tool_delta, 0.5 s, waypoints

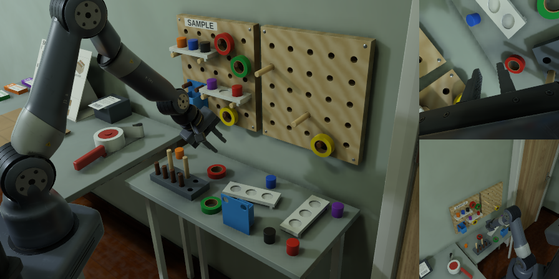R -25 626 1101, 48 81 34, -71 59 -39, 29. Camera 793, -4 48 87, 100 8 0

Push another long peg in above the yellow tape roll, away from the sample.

R405583498429505495500
